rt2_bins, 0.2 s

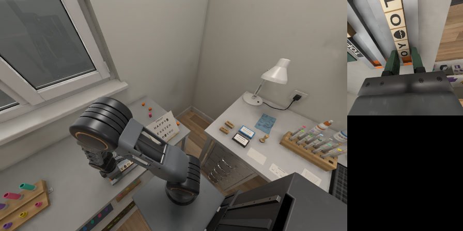R 357 208 38, 0 1 -100, -100 0 0, 30. Base. Camera -3 113 742, 48 -45 -75, -69 -73 0

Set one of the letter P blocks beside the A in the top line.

0 131 125 139 128 128 137 173 128 128 128
